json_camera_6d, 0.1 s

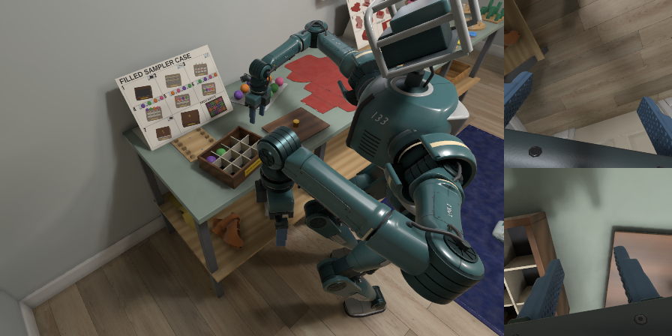R 21 -207 1257, -3 67 74, 58 -59 56, 53. L 56 110 697, 4 70 71, 8 71 -70, 110. Base. Camera 842, -4 -70 -71
{"right": {"position": [0.021, -0.207, 1.257], "rotation": [-0.810, -0.454, 0.370, 0.585, -0.591, 0.555], "gripper": 0.053}, "left": {"position": [0.056, 0.110, 0.697], "rotation": [0.996, -0.083, 0.023, 0.075, 0.710, -0.700], "gripper": 0.110}, "base": [0.000, 0.000, 0.000]}

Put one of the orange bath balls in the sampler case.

{"right": {"position": [0.045, -0.237, 1.293], "rotation": [-0.820, -0.455, 0.346, 0.570, -0.604, 0.557], "gripper": 0.053}, "left": {"position": [0.056, 0.111, 0.697], "rotation": [0.996, -0.083, 0.023, 0.075, 0.709, -0.701], "gripper": 0.110}, "base": [0.000, 0.000, 0.000]}
